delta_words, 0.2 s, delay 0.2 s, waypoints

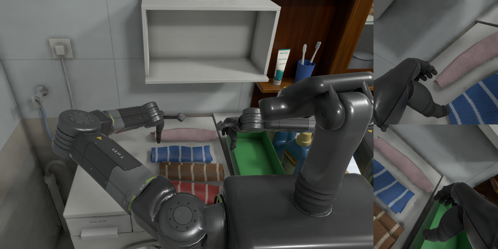R 184 675 856, -3 99 13, -22 -13 97, 70, tips 15 4 124, 21 89 126, 4 90 125, -13 90 121, -27 91 109. L -89 685 913, 0 98 18, 1 18 -98, 75, tips 15 -2 125, 21 -91 126, 4 -92 126, -13 -92 122, -27 -94 107. Base. Camera 786, 2 58 82, 100 -3 0

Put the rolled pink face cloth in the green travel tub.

R left 37 down 12 away 62 tipaway 1 close 1t500500500i500500500m500500500r500500500l500501500 L left 4 down 13 away 32 tipaway 1 cw 1 close 1t500500500i500500500m500500500r500500500l499501501 B500500500
